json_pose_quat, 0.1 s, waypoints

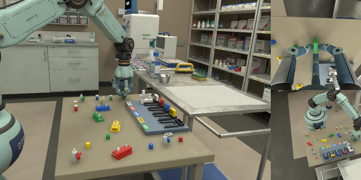R 505 316 30, 1 0 -100, 88 -47 1, 20, tips 0 -17 146, 15 9 146, -16 9 146. Base. Camera 262 -757 374, 26 92 -28, 96 -26 4
{"arm": {"position": [0.505, 0.316, 0.030], "rotation": [0.002, 0.857, 0.516, 0.006], "gripper": 0.020, "thumb": [0.000, -0.017, 0.146], "index": [0.015, 0.009, 0.146], "middle": [-0.016, 0.009, 0.146]}, "base": [0.000, 0.000, 0.000]}

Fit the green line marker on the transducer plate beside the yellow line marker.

{"arm": {"gripper": 0.015, "thumb": [0.000, -0.015, 0.146], "index": [0.012, 0.007, 0.146], "middle": [-0.015, 0.008, 0.146]}, "base": [-0.001, 0.000, 0.000]}
